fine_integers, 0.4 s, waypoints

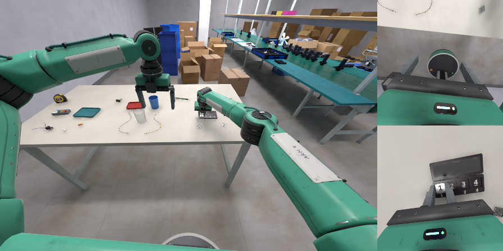R 873 -45 22, 36 1 -93, 2 -100 -1, 25. L 568 156 284, 0 0 -100, 0 -100 0, 110. Camera 140 6 564, 74 4 -67, 6 -100 0
87280,-4463,2189,-30781,-227,-5701,2544,56789,15632,28368,31412,-2,-33,11000

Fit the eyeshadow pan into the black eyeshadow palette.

87298,-4547,2185,-30780,-204,-5687,3245,56797,15571,28369,31421,-4,-18,11000
